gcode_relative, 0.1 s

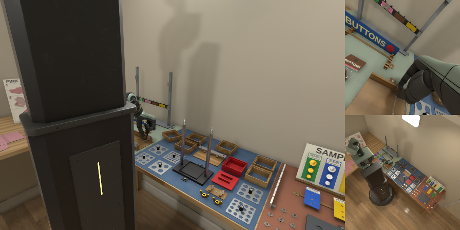R 200 -421 44, 0 0 -100, 5 -100 0, 0, tips 20 41 148, 22 68 150, 8 52 87, -13 48 78. Base. Camera -619 156 552, 67 -65 -36, -68 -73 4

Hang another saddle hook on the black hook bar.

G91 G1 X0.0 Y-0.2 Z8.6 A0.0 B0.0 C0.0 S0.6
M100 (middle) 0.0 0.1 -2.4
M100 (ring) 0.0 0.0 -1.3
